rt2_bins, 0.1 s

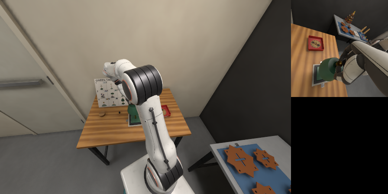R 522 -60 243, 1 0 -100, -83 -56 -1, 10, tips 24 44 154, 25 86 156, 9 64 89, -14 61 79, -31 59 72. Camera 15 116 797, 64 -36 -68, -49 -87 0

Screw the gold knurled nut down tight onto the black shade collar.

0 129 128 128 128 129 88 255 128 128 128 128 128 128 128 128 128 128 128 128 128 128 128
